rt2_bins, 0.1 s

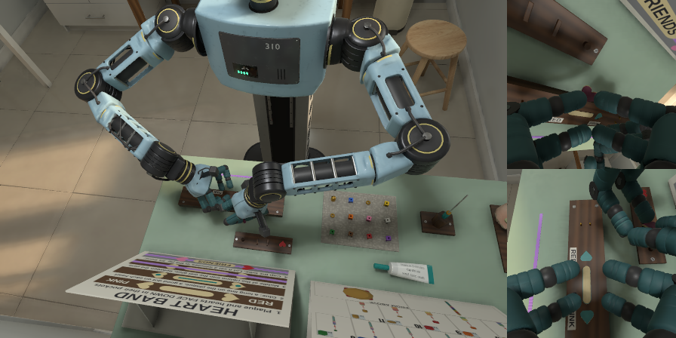R 391 -42 70, -7 64 -76, 100 8 -2, 19, tips 19 -18 109, 19 17 109, -19 17 109, -19 -18 109. L 442 3 74, 5 -41 -91, 59 -73 36, 5, tips 19 10 109, 19 -12 110, -19 -7 108, -19 8 108. Base. Camera 726 203 862, -46 -22 -86, -26 96 -10

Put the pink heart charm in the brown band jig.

0 128 129 129 141 130 128 211 128 128 128 128 128 128 128 128 128 128 128 128 123 128 131 113 121 122 251 128 128 128 128 128 128 128 128 128 128 128 128 128 128 128
